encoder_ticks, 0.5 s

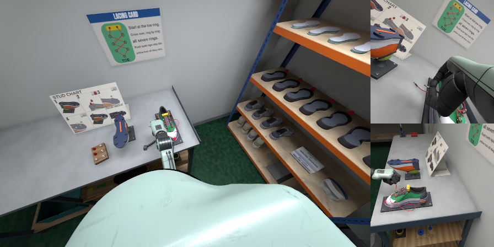R joints 14 -6 120 9 -53 -4, 599 -79 102, 41 2 -91, 90 -17 40, 0, tips 23 47 128, 25 65 131, 8 54 76, -13 52 67. Torso joints 712. Base. Camera 94 -36 822, 51 -28 -81, -48 -88 0
2213,1978,3412,2155,1442,2000,0,23,47,128,25,65,131,8,54,76,-13,52,67,712,0,0,2048

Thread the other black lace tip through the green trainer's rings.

2067,1974,3455,2076,1408,2205,0,26,67,117,30,44,117,8,53,76,-13,52,68,712,0,0,2048
